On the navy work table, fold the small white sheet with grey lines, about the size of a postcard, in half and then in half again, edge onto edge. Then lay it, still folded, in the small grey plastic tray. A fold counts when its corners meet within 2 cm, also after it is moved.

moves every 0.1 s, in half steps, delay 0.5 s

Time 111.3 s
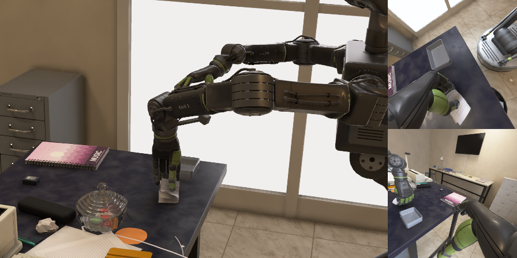C520 R511658728488584447406474480096t515488623i521606624m504606625r487607622l472604602e605630798 L497685638503589454494454412007t515466625i521442626m504446626r488442622l472436610e538603589

L504496501t500492498i500503499m501503498l501508499
L502496500498500502500t501487496i499506498m501505498
Lt502482493i499509496m501507496
Lt502480493i499511496m501508496l500501500
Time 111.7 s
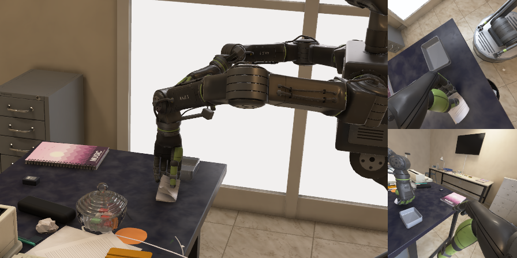C520 R511658729488584447406474480096t515488623i521606624m504606625r487607622l472604602e605630798 L497684640498581441494441419000t515464626i521447626m503450627r487449622l472443610e536603595

hold
hold
hold
L500496498514492502500
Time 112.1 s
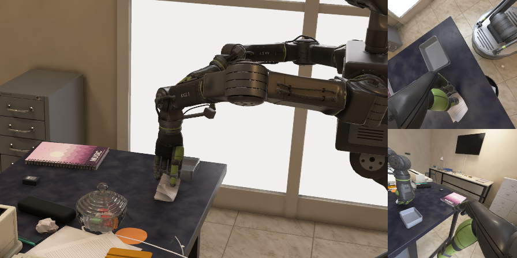C520 R511658729488584447406474480096t515488623i521606624m504606625r487607622l472604602e605630798 L497684640497579439494439421000t515462626i522448626m504450627r487453622l473451609e536602596

L498496498528486504500
L499496496534484505500
L499496496533484507500
L501496496533484507500
L500498498533484507500
